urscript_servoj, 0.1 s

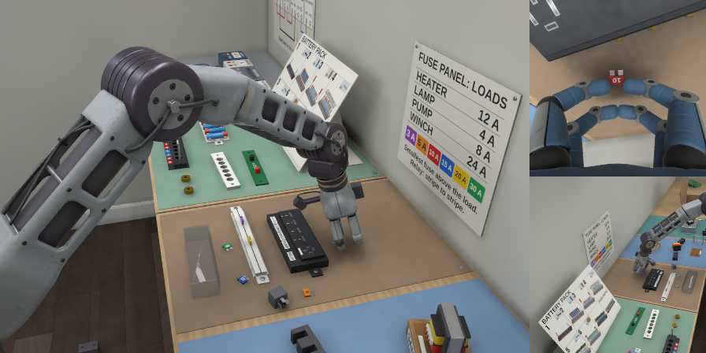R joints 36 45 80 -16 43 -39, 856 -465 21, 8 -29 -95, 97 23 1, 13, tips 19 -15 130, 18 14 131, -18 7 130, -18 -6 130. Torso joints 342. Base. Camera 13 -491 681, 83 21 -52, 24 -97 -1
servoj([0.6367, 0.7870, 1.3881, -0.2733, 0.7422, -0.6868])
rq_move(228)
set_thumb([0.019, -0.015, 0.130])
set_index([0.018, 0.014, 0.131])
set_middle([-0.018, 0.007, 0.130])
set_ring([-0.018, -0.006, 0.130])
set_torso([0.342])
set_base([0.000, 0.000, 0.0000])

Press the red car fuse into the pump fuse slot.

rq_move(255)
set_thumb([0.019, -0.012, 0.129])
set_index([0.018, 0.011, 0.129])
set_middle([-0.018, 0.005, 0.129])
set_ring([-0.018, -0.004, 0.129])
set_base([0.000, 0.000, -0.0003])
